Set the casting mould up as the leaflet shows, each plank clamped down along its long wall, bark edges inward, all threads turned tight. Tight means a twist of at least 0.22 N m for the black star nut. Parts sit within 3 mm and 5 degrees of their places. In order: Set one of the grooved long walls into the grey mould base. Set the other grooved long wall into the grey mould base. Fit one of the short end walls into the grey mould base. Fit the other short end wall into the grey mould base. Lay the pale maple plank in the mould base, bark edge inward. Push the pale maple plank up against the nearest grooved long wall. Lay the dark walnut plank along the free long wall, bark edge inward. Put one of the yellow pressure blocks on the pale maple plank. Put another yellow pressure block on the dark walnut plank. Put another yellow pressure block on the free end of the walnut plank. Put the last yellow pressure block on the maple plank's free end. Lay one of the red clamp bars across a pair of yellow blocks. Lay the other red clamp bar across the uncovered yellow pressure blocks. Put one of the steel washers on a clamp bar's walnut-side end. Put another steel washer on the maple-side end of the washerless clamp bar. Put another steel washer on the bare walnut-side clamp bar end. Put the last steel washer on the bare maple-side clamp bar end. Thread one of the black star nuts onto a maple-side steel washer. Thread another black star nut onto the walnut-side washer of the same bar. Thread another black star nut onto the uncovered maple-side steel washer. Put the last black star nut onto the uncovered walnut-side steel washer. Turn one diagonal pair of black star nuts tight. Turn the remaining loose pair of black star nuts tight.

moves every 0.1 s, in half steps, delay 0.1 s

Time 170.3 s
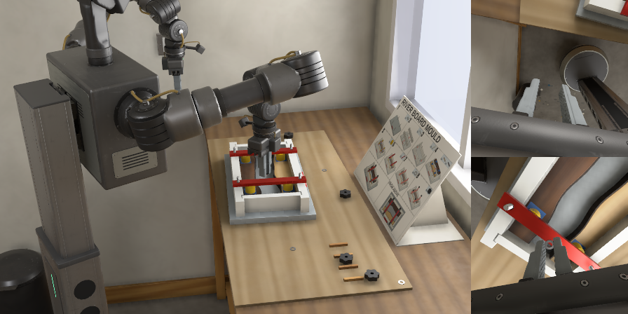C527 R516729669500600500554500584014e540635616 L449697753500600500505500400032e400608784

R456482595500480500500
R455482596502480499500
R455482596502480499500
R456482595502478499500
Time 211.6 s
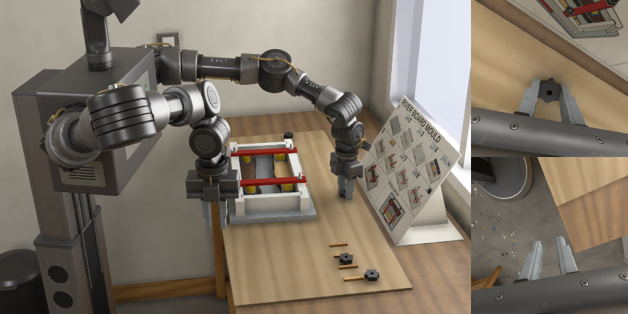C527 R486697548500600500600500493023e451609500 L579755673501600500541500409030e527661698

L479442531500444500500
L465456551501414502500e490472582
L459464561500396500500e488466593
L459468564498390501500e482464592
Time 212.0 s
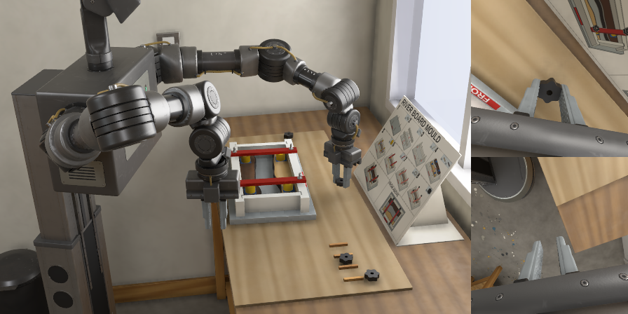C527 R486697547500600500600500493023e451609500 L575746678501600500569500427030e527655710

L458468562498390501500e478464585
L457468560499390503500e476468574
L457468560501388502500e474468574
L457468560500388500500e470468571
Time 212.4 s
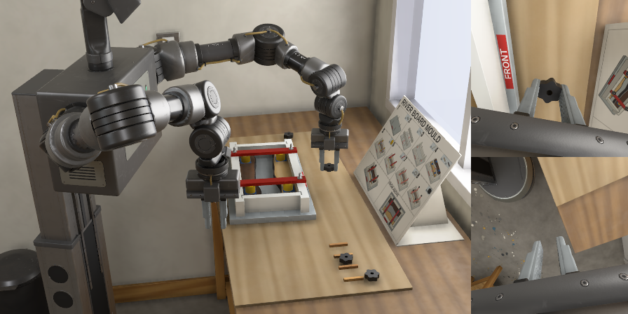C527 R486697548500600500600500493023e451609500 L567739691501600500600499493030e522648727

L458468562500388500500e467472570
L458470562498390501500e464466565
L459468561498390501500e461470565
L458468562500388500500e459470561
